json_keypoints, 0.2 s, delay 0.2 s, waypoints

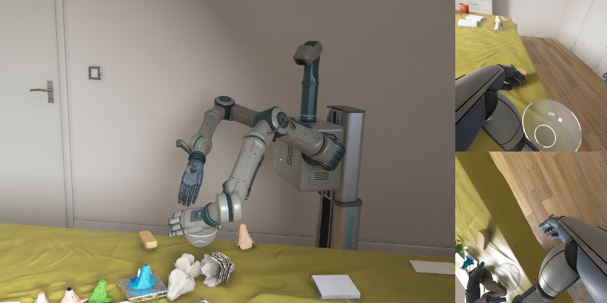R 522 40 121, 20 98 -2, 31 -8 -95, 93, tips 15 -28 110, 21 123 106, 4 125 110, -12 125 106, -30 119 84. L 559 322 76, -25 -70 -67, -94 34 -1, 93, tips 15 26 115, 21 -118 110, 4 -120 114, -13 -120 110, -29 -115 88. Camera 861 1633 620, -28 -93 -23, -96 28 3
{"right": {"points": [498.1, -77.1, 123.5, 505.1, 45.1, 174.5, 539.7, 35.6, 67.3], "thumb": [14.5, -28.4, 110.4], "index": [20.9, 123.2, 105.9], "middle": [3.8, 124.6, 109.9], "ring": [-12.2, 125.2, 106.0], "little": [-30.1, 118.8, 83.7]}, "left": {"points": [589.4, 405.4, 157.1, 506.2, 341.5, 76.0, 612.4, 302.5, 76.7], "thumb": [14.7, 25.6, 114.9], "index": [21.2, -118.3, 109.8], "middle": [3.8, -119.7, 113.6], "ring": [-12.7, -120.1, 110.1], "little": [-28.8, -114.9, 87.8]}}

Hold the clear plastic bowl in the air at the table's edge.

{"right": {"points": [521.3, -42.0, 127.8, 498.4, 84.2, 161.6, 557.6, 69.8, 66.3], "thumb": [14.7, -30.6, 108.5], "index": [21.0, 122.4, 105.9], "middle": [3.8, 124.2, 109.8], "ring": [-12.3, 125.2, 106.0], "little": [-30.2, 119.1, 84.0]}, "left": {"points": [613.1, 387.9, 184.8, 536.1, 349.9, 83.7, 632.7, 292.2, 95.0], "thumb": [14.6, 26.1, 114.4], "index": [21.1, -118.1, 109.5], "middle": [3.6, -120.1, 113.6], "ring": [-12.6, -120.4, 109.9], "little": [-28.8, -115.0, 87.5]}}
